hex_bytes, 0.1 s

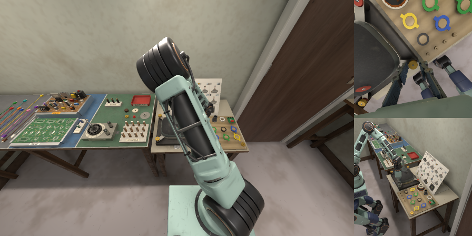R 129 675 419, 0 100 0, 92 0 -40, 37. Base. Camera 752, 0 75 66, 100 0 0

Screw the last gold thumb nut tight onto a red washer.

8017FF79A800800800B2C800800800
